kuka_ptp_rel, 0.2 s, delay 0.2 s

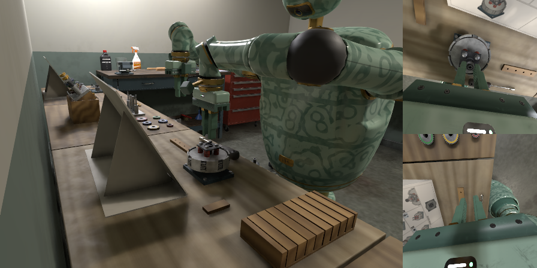R joints 105 88 -72 132 -125 133 76, 351 -374 179, 0 0 -100, -98 -19 0, 17. L joints 110 4 -91 97 131 -107 -52, 423 -58 121, 0 0 -100, 1 -100 0, 18. Torso joints 235. Base. Camera 799 517 342, -50 -81 -31, -86 52 2

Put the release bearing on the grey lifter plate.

R: PTP_REL {A1 0.02, A2 -0.04, A3 0.02, A4 0.03, A5 -0.01, A6 0.04, A7 0.05}
L: PTP_REL {A1 0.00, A2 0.05, A3 0.01, A4 0.06, A5 -0.01, A6 0.01, A7 0.01}
L: GRIP(0.1)
